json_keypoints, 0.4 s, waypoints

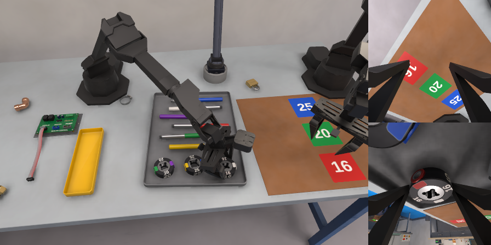R 466 -13 20, 18 39 -90, -91 42 0, 66. L 457 245 121, -1 -5 -100, -75 -66 4, 66. Camera 839 -132 647, -67 -1 -75, 2 100 -2
{"right": {"points": [444.3, -59.3, 128.0, 505.2, -30.9, 19.7, 427.1, 5.1, 19.3]}, "left": {"points": [458.5, 251.3, 240.8, 425.0, 217.1, 122.6, 489.8, 273.6, 119.2]}}

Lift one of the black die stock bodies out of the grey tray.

{"right": {"points": [445.7, -59.3, 128.6, 497.7, -27.5, 19.5, 434.4, 1.4, 20.0]}, "left": {"points": [459.0, 250.6, 240.6, 425.5, 216.5, 122.4, 490.4, 272.9, 119.0]}}
